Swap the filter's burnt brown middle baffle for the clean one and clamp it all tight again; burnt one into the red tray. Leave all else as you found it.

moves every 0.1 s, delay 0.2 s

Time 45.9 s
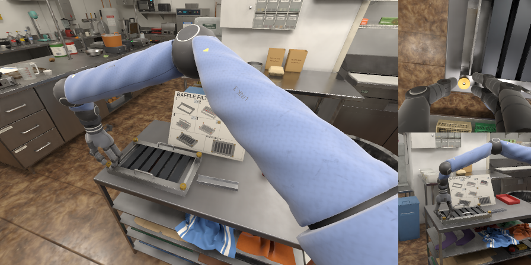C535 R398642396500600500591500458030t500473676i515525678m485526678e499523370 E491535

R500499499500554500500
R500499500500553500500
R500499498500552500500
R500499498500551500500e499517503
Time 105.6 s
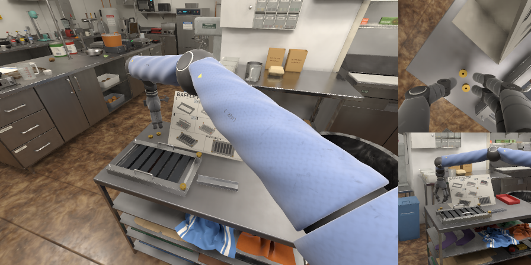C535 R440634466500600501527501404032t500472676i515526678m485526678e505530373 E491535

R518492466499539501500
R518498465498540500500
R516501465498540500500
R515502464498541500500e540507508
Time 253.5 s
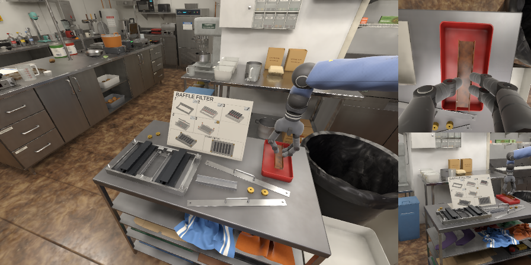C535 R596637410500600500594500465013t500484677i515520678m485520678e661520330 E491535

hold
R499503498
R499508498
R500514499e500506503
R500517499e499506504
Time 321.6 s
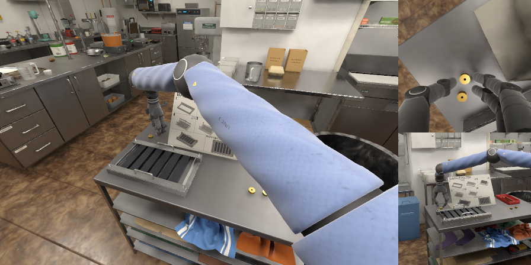C535 R439648469500600500561500421032t500472676i515527678m485527678e498538372 E491535

hold
hold
R500503498
R500508498
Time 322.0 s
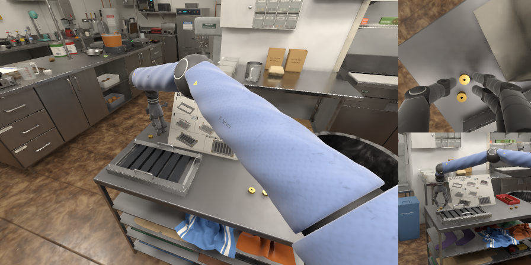C535 R439648469500600500561500421032t500472676i515527678m485527678e498537372 E491535

R500511498
R500509498501500500500
R500505498
R500502498
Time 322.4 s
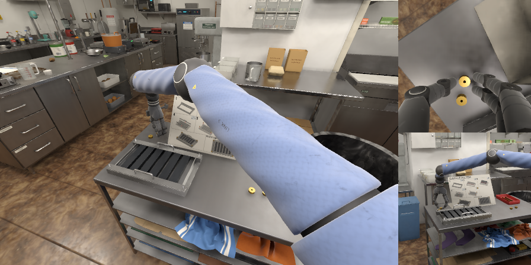C535 R439652469500600499561500421032t500472676i515527678m485527678e498540372 E491535

hold
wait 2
Rt500504500i500495500m500495500
hold
Rt500504500i500495500
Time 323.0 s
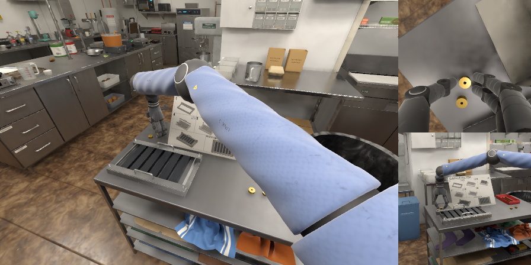C535 R439653469500600500561500421032t500472676i515527678m485527678e498541372 E491535

Rt500504500i500495500m500495500
Rt500504500i500495500m500495500
Rt500504500i500495500
Rt500499500i500499500m500495500
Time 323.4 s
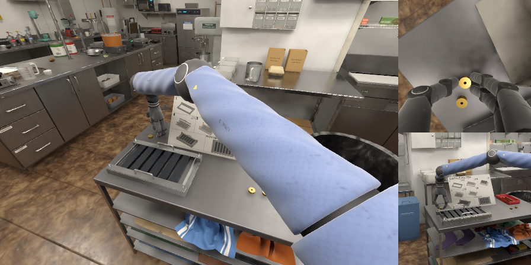C535 R439653469500600500561500421022t500476676i515521678m485522678e498541372 E491535

Rt500501500i500499500m500499500
R501499498t500505498i500496498m500497499
Rt500510497i500494498m500496498
Rt500508497i500495498
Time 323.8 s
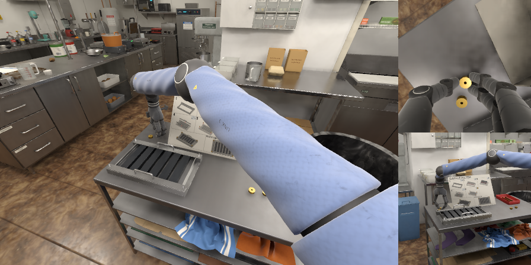C535 R439653469500600500561500421019t500477677i515519678m485518678e498541372 E491535

Ri500494498
Rt500506498
Rm500496498
hold
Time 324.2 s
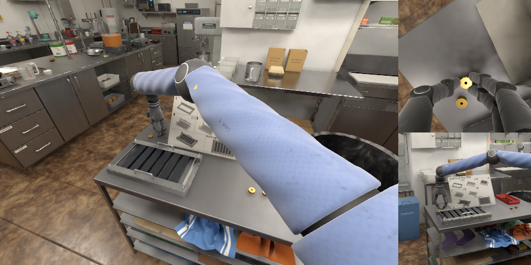C535 R439653469500600500561500421015t500480676i515518678m485518678e498540372 E491535

R500495498i500493498m500495499
R500487498t500507498
R500479497500498500500
R500473496500496500500
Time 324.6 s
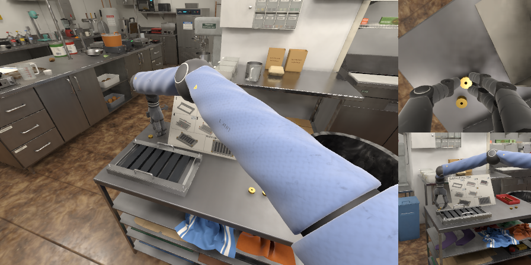C535 R439652469500600500561500421015t500480676i515518678m485517678e498539372 E491535

R498471492500491500500m500495498e496488496
R493470488500482500500e496488496
R488476482500471500500t500508497e495490496
R484485477499461499500i500492497
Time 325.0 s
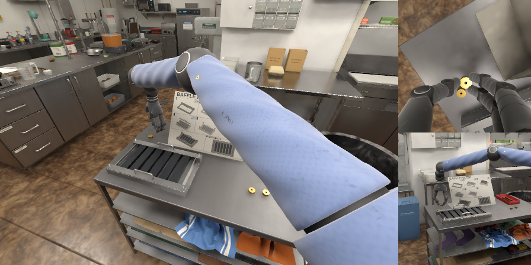C535 R438641467500600501569501427015t500480676i515518678m485517678e500530371 E491535

R482494473499454499500m500495498
R480497470499449500500
R479498468500446500500
R479498468500446500500
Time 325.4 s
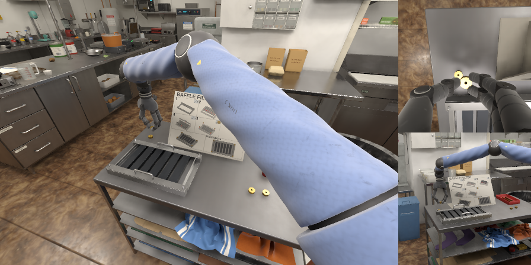C535 R431636458500600500597500477015t500480676i515518678m485517678e500519369 E491535

R480498470499448500500e489484488
R481499473499451501500e492494494
R483500477499458501500e496504499
R488501483499470501500e498508502
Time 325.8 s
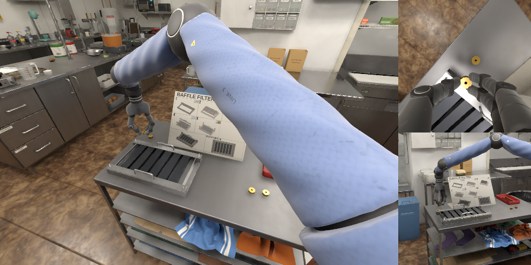C535 R422636446501600500585500552015t500480676i515518678m485517678e496509364 E491535

R492502489500482500500e498511503
R496502494500491500500e498512504
R498503497e498512503
Re498510502
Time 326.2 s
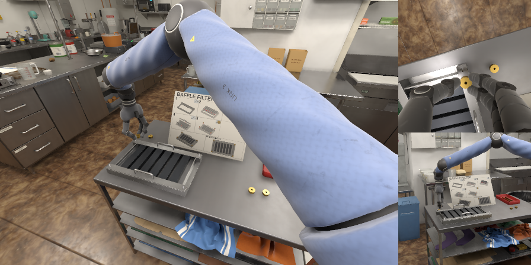C535 R417637440500600500559500581015t500480676i515518678m485517678e497511365 E491535

hold
hold
hold
hold
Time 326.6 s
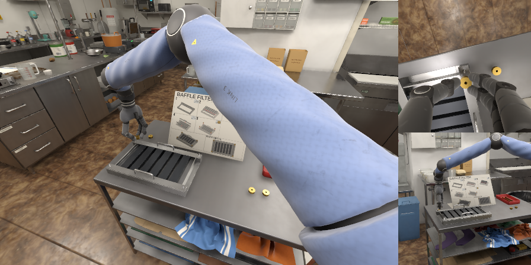C535 R417638440500600500558501581015t500480676i515518678m485517678e497512365 E491535

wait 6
R496498501501498500500
R492499503501495500500e486515499
R488500504500494500500e483520498
R488501504500493500500e483521498
R491501503
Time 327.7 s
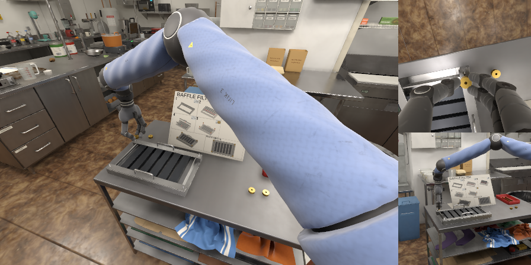C535 R414638441500600500554500584015t500480676i515518678m485517678e494515365 E491535

R495502500501498500500
R499503499
R501504499
R501506499
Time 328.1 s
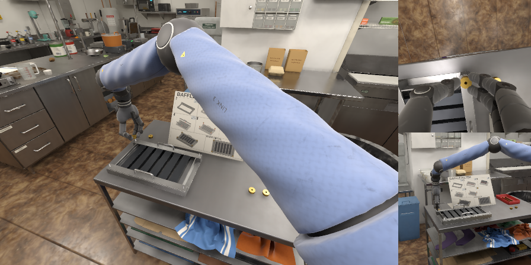C535 R412639443500600500550500587015t500480676i515518678m485517677e491518364 E491535

R501508499
R501509498
R501509498
hold
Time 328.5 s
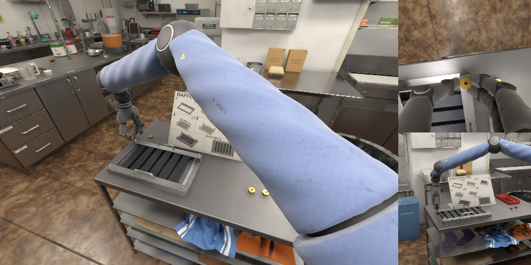C535 R412640443500600501550500587014t500480676i515517677m485516677e491519364 E491535

hold
R501498499500500500500
Rt500507497m500498499
hold
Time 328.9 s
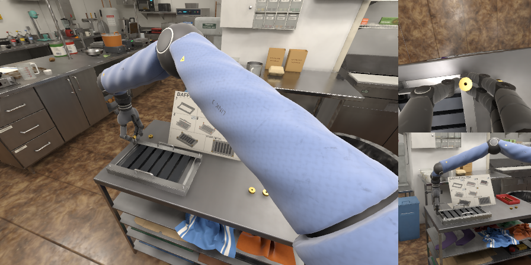C535 R412643442500600500550500587010t500482675i515516677m485513676e491520364 E491535

Rt500507498
R501499499i500493498
hold
R501499499
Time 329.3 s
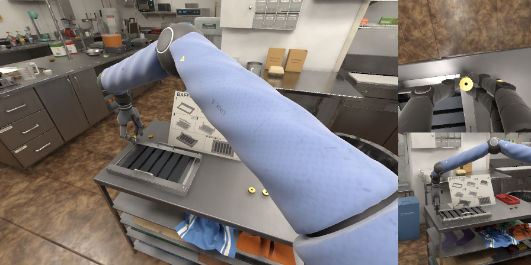C535 R412642443500600500550500587009t500483675i515516677m485512676e491520364 E491535

hold
hold
R501500499500506500500
R500501499500515500500
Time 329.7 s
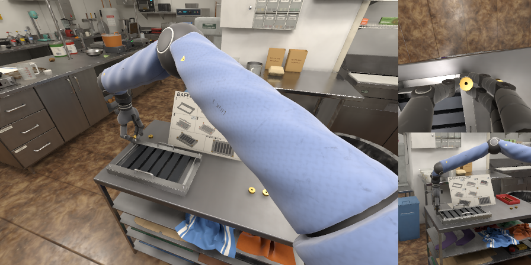C535 R412642443500600500550500587009t500483675i515517678m485512676e491520364 E491535

R500501499500529500500e498522505
R500501499500542500500
R500500499500550500500i500491497m500498500
R500500498500554500500
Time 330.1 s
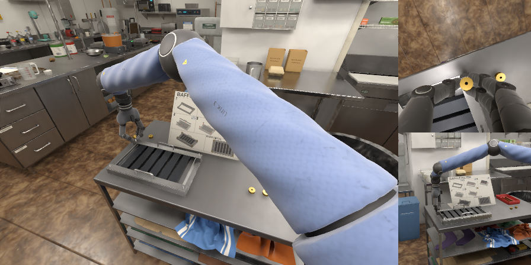C535 R412643443500600500579500562008t500483675i515517678m485512675e492525367 E491535

R500500498500555500500
R500500498500555500500
R499500497500556500500
R499500497500555500500
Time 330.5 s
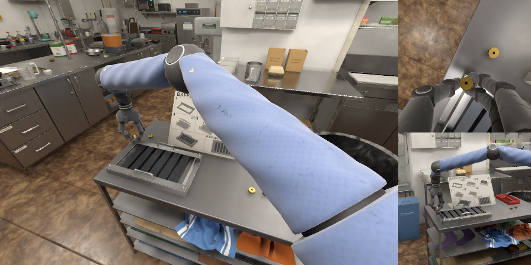C535 R412643443500600500599500487008t500483675i515517678m485510676e493533369 E491535

R499500496500556500500
R499500496500556500500
R499500496500555500500
R500500498500554500500
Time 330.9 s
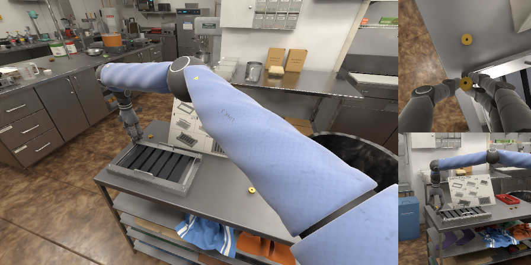C535 R412643443500600500567500426007t500484675i515516677m485510675e493538370 E491535

R500499498499554501500
R500500497499552501500e489512495
R500500497500551500500m500499500
R499499498500549500500t500504499i500497500e490504495
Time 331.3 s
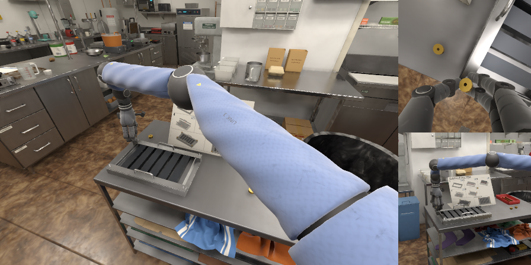C535 R412643443500600499486499401001t500487674i515511676m485510675e493545370 E491535

R501499498500550500500m500498500
R501498498500550500500t500504499i500497500e492504496
R501499497500550500500m500498500e494502497
R500498497500550500500t500505498i500497499
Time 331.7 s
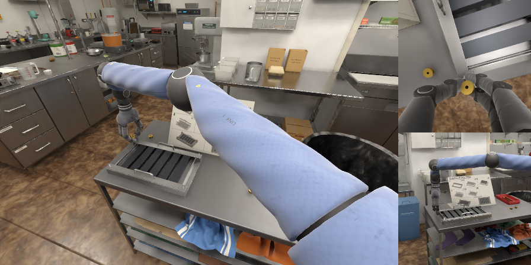C535 R412643443500600500424500435000t500487674i515509676m485509676e493546370 E491535

R500498496500551501500e494504497
R499499495500550501500e497504499
R499499494500550501500m500499500e494504497
R498499494499550501500e493505497
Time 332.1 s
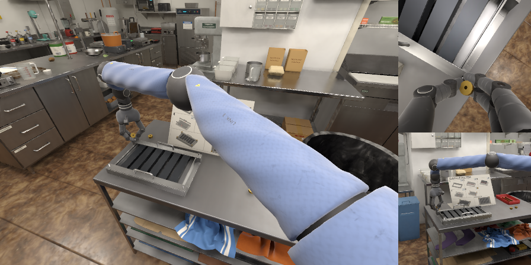C535 R413643443500600500400500493000t500487675i515507676m485508676e492545370 E491535

R496499494499550501500e491505496
R495499494500551501500e491506496
R495500495500550501500t500508497e490506495
R496500497500551501500e490506495
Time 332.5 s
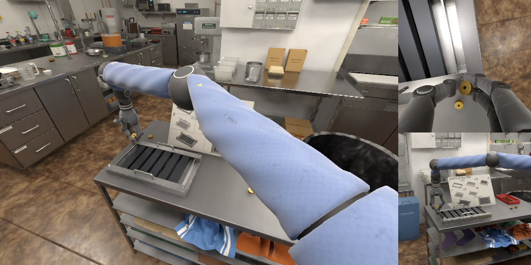C535 R413643443500600500426500568001t500484676i515507675m485507676e493545371 E491535

R498499499500550500500t500509497e491505496
R499499500500541500500m500499499
R501499500500522500500i500499500m500498499e495503498
Ri500498500m500497499
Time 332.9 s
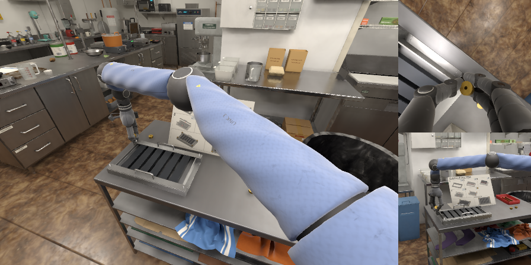C535 R412643443500600500485500599000t500488675i515507675m485508676e492546370 E491535

hold
hold
R501495499t500505498m500496499
R501491499
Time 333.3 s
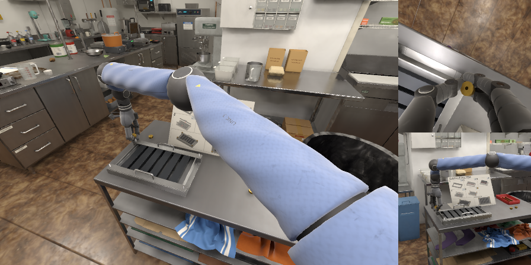C535 R412643443500600500492500600000t500489674i515506676m485508676e493545370 E491535

R502488499e496492497
R503486499i500498499e497489497
R502486499t500504499e495491496
R502489499t500503500i500499500m500499500e495494496
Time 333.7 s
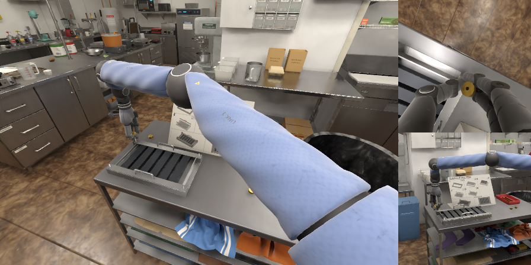C535 R412639443500600500492500600000t500491674i515505676m485506676e493541370 E491535

R506492504t500494503i500502502m500501502e497494497
R511496507t500496502i500503502m500503502e498496498
R515497511t500502500i500499500m500498500e499498499
R518498515t500508497i500495498m500495498e499499499
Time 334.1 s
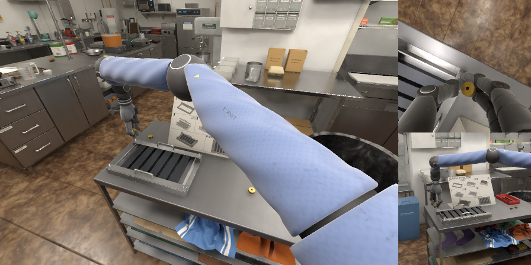C535 R415637445500600500492500600000t500488676i515507677m485507677e494537370 E491535

R520498517e501500500
R521499517t500506497i500495498m500495498e500502500
R522498518m500495498
R522498518
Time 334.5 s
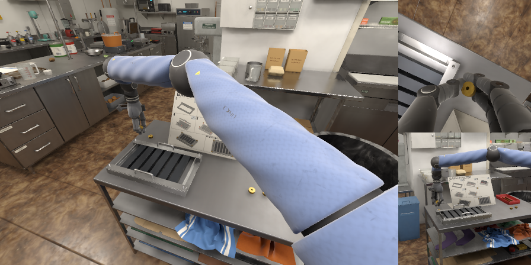C535 R421636451500600500492500600000t500492675i515505676m485506677e495535370 E491535

R521499518
R521501517
R519504515e495513500
R517507512t500502499i500498499m500498499e497509500
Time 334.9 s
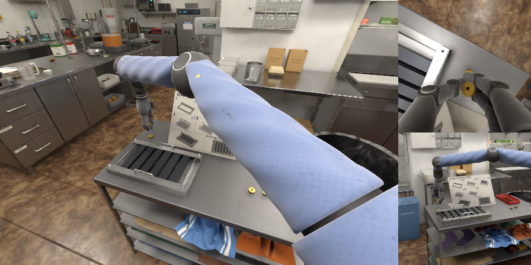C535 R431637461500600500492500600000t500492674i515505676m485505677e496537371 E491535

R514509510t500500501i500500501m500500501
R512511508
R509514506t500501500m500499500
R507515503t500502499i500498499m500498499
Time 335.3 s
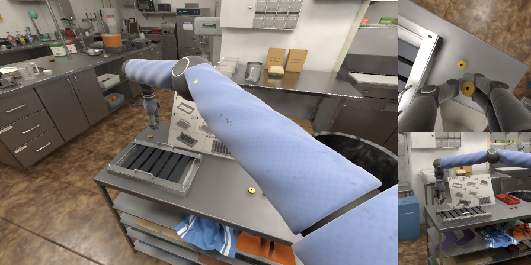C535 R437641466500600500492500600000t500491675i515506677m485506678e496540371 E491535

R504517501t500503499m500497499
R503516500i500497499
R502515498
R502512498501500500500
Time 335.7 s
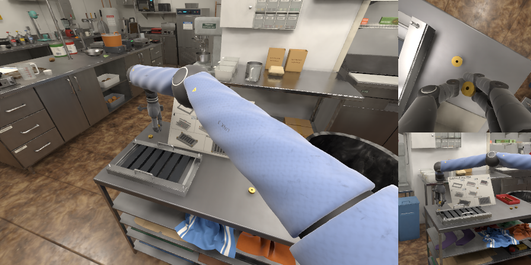C535 R439648468500600500492500600000t500492675i515505677m485506678e495546371 E491535

R501509497t500503499m500497499
R501504497i500497499
R501501497t500504499
Rm500497499
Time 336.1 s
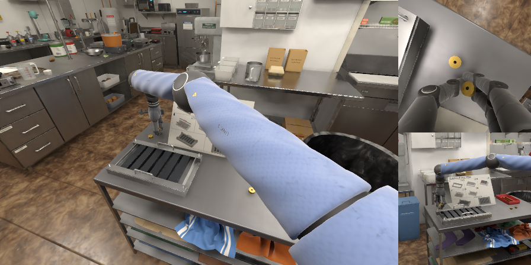C535 R439653468500600500492500600000t500492676i515505677m485505678e496548372 E491535

Rt500504498m500496498
Rt500505498i500496498
hold
hold
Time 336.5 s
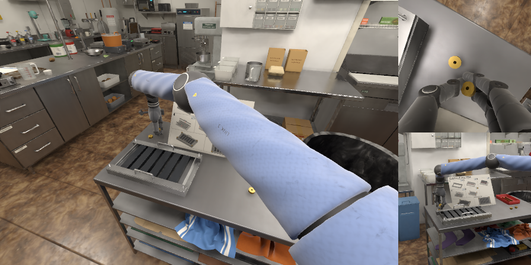C535 R439653468500600500492500600000t500492676i515505677m485505677e496548372 E491535

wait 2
Ri500496499
R501499495i500495498m500495498
Rt500505497
Rt500506497
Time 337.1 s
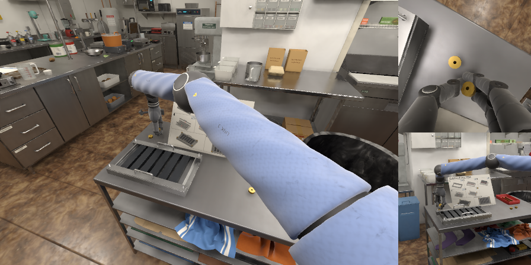C535 R439653468500600500492500600000t500492676i515505677m485505677e497548372 E491535

hold
hold
Rt500503499i500497499m500497499
Rt500501500i500499500m500499500
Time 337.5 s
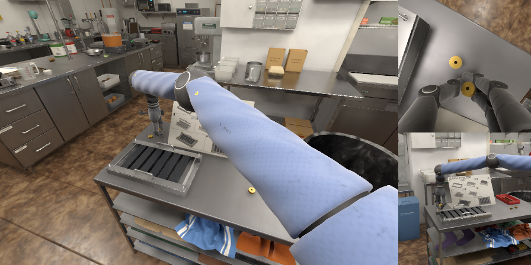C535 R439653468500600500492500600000t500492675i515504677m485505677e497548372 E491535

Rt500499500i500501500m500501500
Rt500497500i500503500m500503500
Rt500496500i500504500m500504500
Rt500492500i500509500m500509500
Rt500490500i500511500m500511500
